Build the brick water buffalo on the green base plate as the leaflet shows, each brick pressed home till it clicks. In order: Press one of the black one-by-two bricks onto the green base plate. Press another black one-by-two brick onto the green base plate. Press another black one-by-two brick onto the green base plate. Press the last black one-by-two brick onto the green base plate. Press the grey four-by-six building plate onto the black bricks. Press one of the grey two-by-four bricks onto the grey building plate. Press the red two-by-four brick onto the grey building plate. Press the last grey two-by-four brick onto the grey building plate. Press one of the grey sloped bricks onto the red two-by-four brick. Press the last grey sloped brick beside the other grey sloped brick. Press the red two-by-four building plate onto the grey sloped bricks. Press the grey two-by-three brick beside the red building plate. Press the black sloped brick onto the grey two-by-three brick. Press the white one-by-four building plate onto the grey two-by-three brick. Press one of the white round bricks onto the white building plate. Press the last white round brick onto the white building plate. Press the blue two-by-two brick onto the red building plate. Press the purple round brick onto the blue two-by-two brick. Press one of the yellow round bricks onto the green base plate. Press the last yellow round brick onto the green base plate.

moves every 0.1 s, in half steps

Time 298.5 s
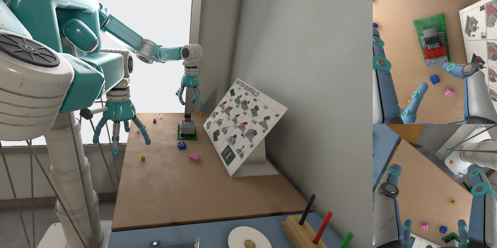C525 R459573379500600500495500600126t500427623i572500623m500572623r428500623e453516308 L506575477500600500581499558039t500526623i596500609m500474623r405500610e452529525

R499458502e497462501 L500458500e503450506
R500464500e496466500 L497464501e502452505
R498476499e493476501 L497476501e500460504
Le500480504
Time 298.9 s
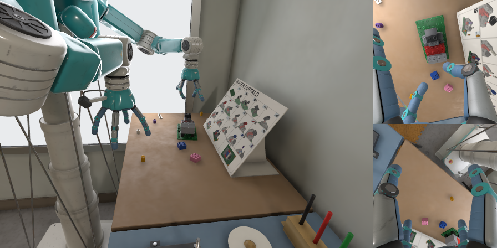C525 R459566379500600500494500600126t500427623i572500623m500572623r428500623e452508308 L506569477500600501581499558039t500526623i596500609m500474623r405500610e453518526

hold
hold
L500494500
hold
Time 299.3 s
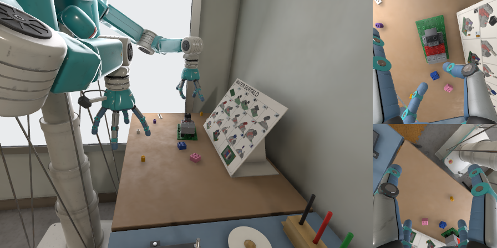C525 R459567379500600500494500600126t500427623i572500623m500572623r428500623e452508308 L506569478500600501581499558039t500526623i596500609m500474623r405500610e453518526

Le496508495
Le486528483
Le480544470
Le478548465
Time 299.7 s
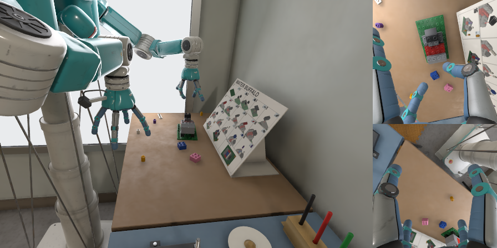C525 R459567379500600500494500600126t500427623i572500623m500572623r428500623e452508308 L506569477500600500581500558039t500526623i596500609m500474623r405500610e451523523

Le478544461
Le478540458
Le480536454
Le482530458
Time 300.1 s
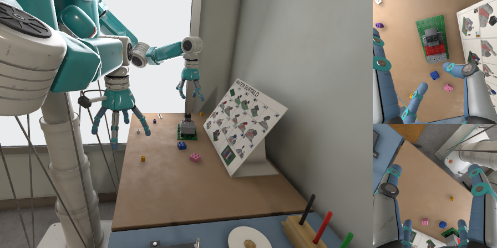C525 R459567379500600500494500600126t500427623i572500623m500572623r428500623e452508308 L506569477500600500581500558039t500526623i596500609m500474623r405500610e446532514

hold
hold
hold
hold
hold
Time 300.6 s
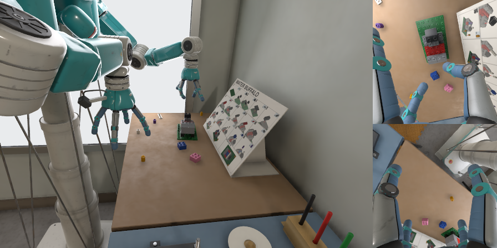C525 R459567379500600500494500600126t500427623i572500623m500572623r428500623e452508308 L506569477500600500581500558039t500526623i596500609m500474623r405500610e445534511

L490502517498492499500t500492500m500507501
L479510538498486499500t500494499m500505500
L468522553498476499500t500490496i499500501m500513495r500500499
L460530560498468499500t500497500i500500499m500504500r499500499
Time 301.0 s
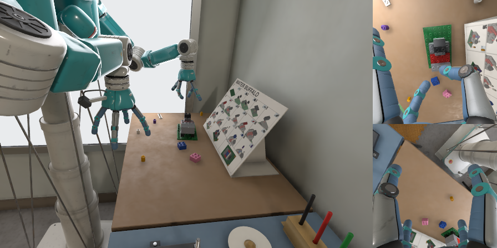C525 R459567379500600500494500600126t500427623i572500623m500572623r428500623e452508308 L501573486501600499573500569022t500518621i596500609m500482621r406500611e440537516

L452538565497458496500t500497501m500503501e430540527
L448542565497450496500m500500502e420542520
L444544560497446496500t500496499i502500498m500506498
L443542557497446496500t500484491i501500499m500524486r500500499
